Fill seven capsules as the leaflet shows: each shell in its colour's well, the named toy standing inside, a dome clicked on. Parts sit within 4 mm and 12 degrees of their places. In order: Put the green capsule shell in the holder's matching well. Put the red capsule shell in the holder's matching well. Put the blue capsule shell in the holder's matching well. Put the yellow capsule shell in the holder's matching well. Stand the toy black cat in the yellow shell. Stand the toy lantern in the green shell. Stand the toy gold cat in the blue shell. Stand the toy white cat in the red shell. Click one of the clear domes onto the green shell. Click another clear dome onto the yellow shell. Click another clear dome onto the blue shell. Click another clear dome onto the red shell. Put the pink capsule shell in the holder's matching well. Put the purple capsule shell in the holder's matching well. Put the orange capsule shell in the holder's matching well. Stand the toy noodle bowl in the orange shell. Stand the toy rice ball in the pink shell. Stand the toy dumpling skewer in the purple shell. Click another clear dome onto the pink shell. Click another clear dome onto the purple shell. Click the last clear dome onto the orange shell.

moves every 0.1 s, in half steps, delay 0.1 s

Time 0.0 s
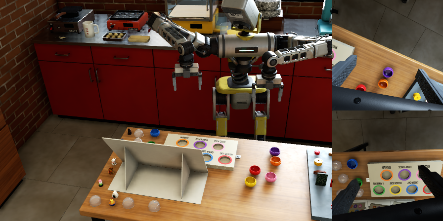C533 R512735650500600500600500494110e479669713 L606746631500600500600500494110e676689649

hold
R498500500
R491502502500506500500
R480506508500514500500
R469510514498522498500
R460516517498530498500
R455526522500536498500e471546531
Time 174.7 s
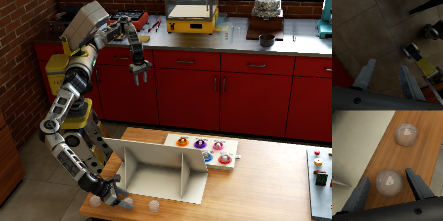C533 R443797528563574521531500405066e364726566 L447770737500600500419500442045e425703805

R500502500
hold
R500500500500500500474
hold
hold
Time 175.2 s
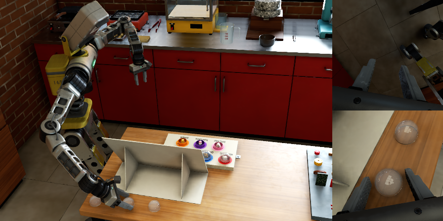C533 R443798528563575521531500405051e365726566 L447770737500600500419500442045e425703805

hold
R500490500
R500472500
R508450500
R525426497500500500490
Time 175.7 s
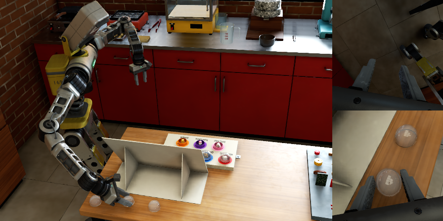C533 R443794528563575521531500405047e363725566 L447770737500600500419500442045e425703805

R544414494500498498500
R556412493
R561412492500500498500
R561412492500502498500
R556410493500502498500
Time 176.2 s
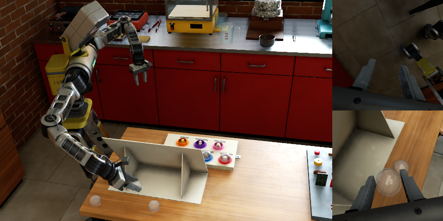C533 R456770526564574521531500405046e368718564 L447770737500600500419500442045e425703805

R554408494500502498500
R552408496500504498500
R551408500500504498500
R550408504500506498500
R553408510500506498500
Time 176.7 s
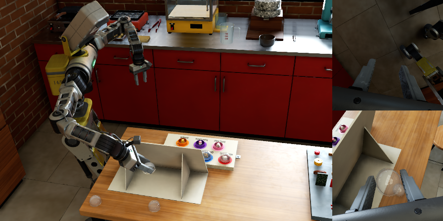C533 R470745525566573520529500404046e380713563 L447770737500600500419500442045e425703805

R557416521500506502500
R563424533497508504500e549464510
R566438546497510505500
R568456558498510508500
R570482567498510510500
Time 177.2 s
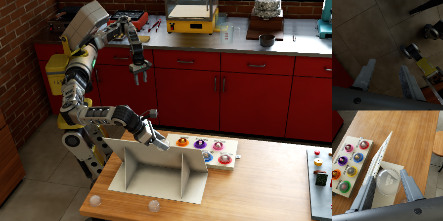C533 R487724534565575514521500402046e393705565 L447770737500600500419500442045e425703805

R569500573498510510500
R566516576498510508500
R563530576499510506500
R561542573499510504500
R559548571499510504500
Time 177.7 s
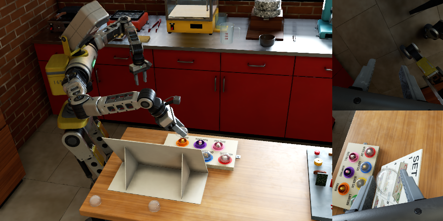C533 R505728554559580507511500401046e404700569 L447770737500600500419500442045e425703805

R559552571499510504500
R558556568500510502500e546496523
R554558566502510500500e544496525
R552560565500508498500
R552564565500508498500
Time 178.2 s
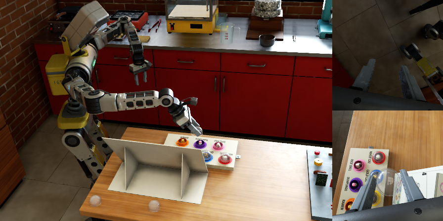C533 R521743572558582501502500400046e416700574 L447770737500600500419500442045e425703805

R553566563500510498500
R549566561500512498500
R547566562499512496500
R547568562499512494500
R547570562499512494500
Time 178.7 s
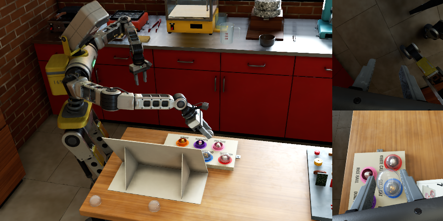C533 R535761590560580495492500400046e430704585 L447770737500600500419500442045e425703805

R544570564500512492500
R541570563498512491500
R534562554498510491500
R526548542500508492500
R517530526499506494500
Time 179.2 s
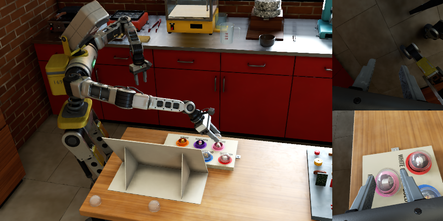C533 R547780607565575487481500402046e444715603 L447770737500600500419500442045e425703805

hold
hold
R498500500
hold
hold
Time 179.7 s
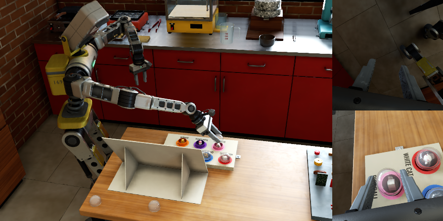C533 R547782608565574486479500402046e445716604 L447770737500600500419500442045e425703805

R500514498
R500528498
R500532500
R502526498
R500520500
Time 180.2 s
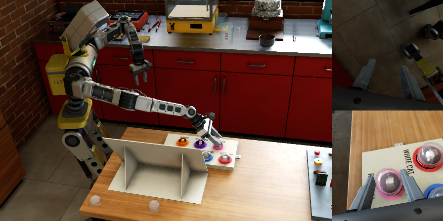C533 R548787608565574486480500402048e445719606 L447770737500600500419500442045e425703805

R500516500
R500518500
R500522500
R498522502
R498522502502500502500
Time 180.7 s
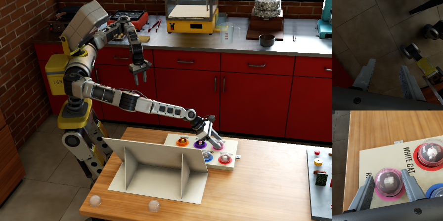C533 R548790608566573486479500402050e446722608 L447770737500600500419500442045e425703805

R498514500
R498508500
hold
R498506502
hold
hold
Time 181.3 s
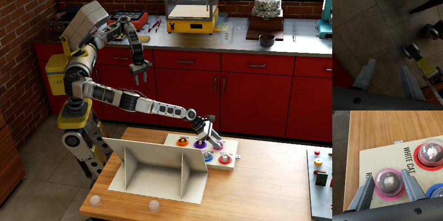C533 R548790608566574486479500402051e446721607 L447770737500600500419500442045e425703805

R498512500
R500516500
R500520500
R500524500
R500526500
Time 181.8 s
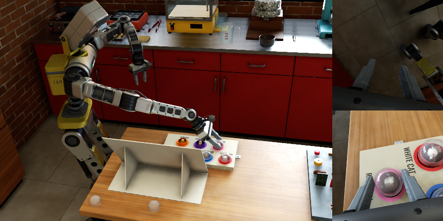C533 R548790608566574486479500402051e446722608 L447770737500600500419500442045e425703805

R500528500
hold
hold
R500528500
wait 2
R500522500
R500518500501500504511
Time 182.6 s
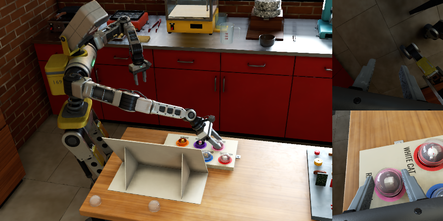C533 R548790608567573486479500402051e446723608 L447770737500600500419500442045e425703805

R500516500
hold
hold
R500494500
R500480500
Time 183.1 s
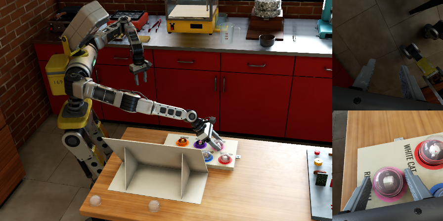C533 R548792608565575486479500402062e446723609 L447770737500600500419500442045e425703805

R499460496500500500503
R485438481501498504500e489448463
R471426462502494511504
R458428443502492513500
R450436433502490513500
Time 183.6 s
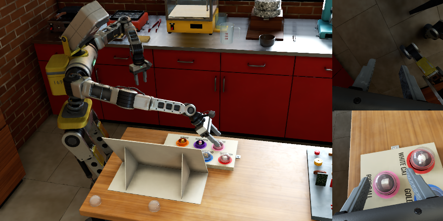C533 R545780603563577488481500402068e443713601 L447770737500600500419500442045e425703805

R448436431502492513500
R450434433502494511500
R450430433501496506500
R452428433502496502503
R454426436
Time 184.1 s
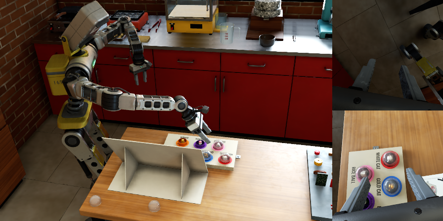C533 R531762585556582493487500401068e430704584 L447770737500600500419500442045e425703805

R456426436500498500500
R456426436498500498500
R456426436499500496500
R454428434499500496500
R453432430499500496500
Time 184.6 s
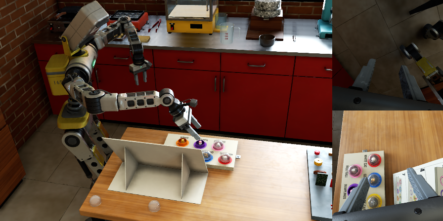C533 R519741568558581494489500401071e415700574 L447770737500600500419500442045e425703805

R453436428499498494500
R452444423499498494500
R449454419499496494500
R447466416501494494500
R446482414501494494500
